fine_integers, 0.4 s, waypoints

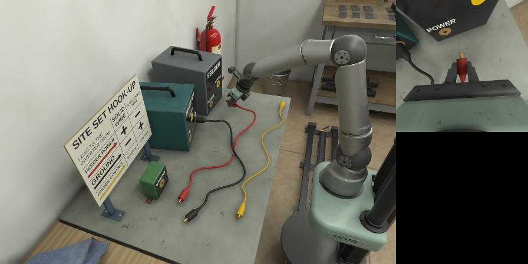R 548 -201 78, 42 -17 -89, -38 -93 0, 23. Base. Camera 271 820 857, 31 -67 -67, -93 -36 -7
54849,-20086,7788,29167,-5687,6994,2296,0,0,0

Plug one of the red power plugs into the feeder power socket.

58372,-19156,5734,30128,-2182,7208,0,-1,-13,0
